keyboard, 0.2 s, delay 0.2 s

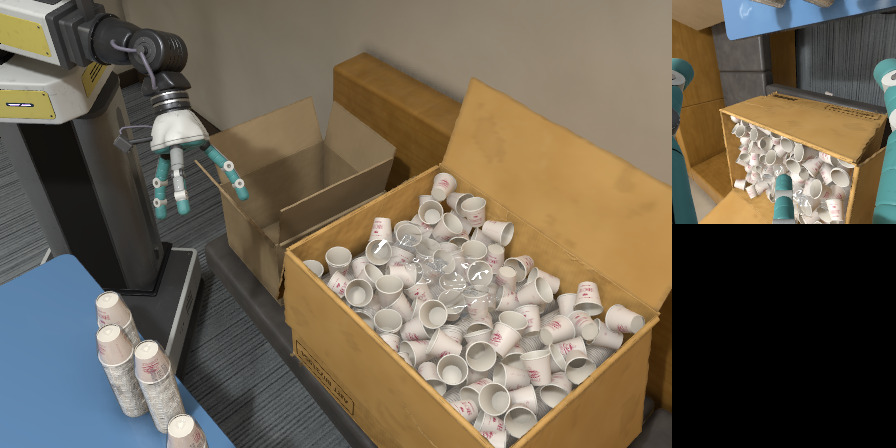R -223 698 766, 23 75 -62, 1 63 77, 142, tips 0 -82 147, 71 41 147, -71 41 147. Camera 1289, 0 70 72, 100 -1 0

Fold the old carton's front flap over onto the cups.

> f1
